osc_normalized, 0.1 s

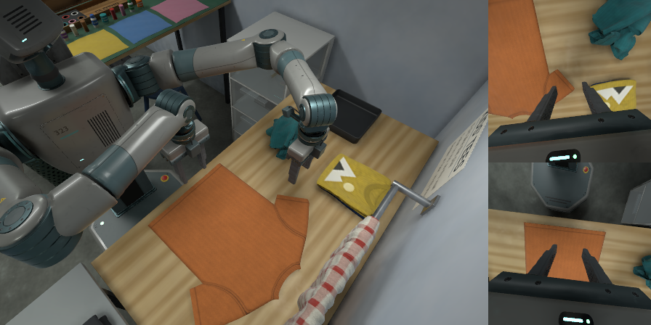R 421 157 935, 0 -1 -100, -3 100 -1, 64. L 645 394 920, 0 0 -100, -7 100 0, 64. Base. Camera 844 -40 1608, -41 40 -82, 70 71 0

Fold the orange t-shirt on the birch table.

[-0.020, 0.104, -0.085, 0.003, 0.003, 0.009, 0.19, 0.028, -0.013, -0.080, 0.004, 0.005, 0.000, 0.19, 0.000, 0.000, 0.000]
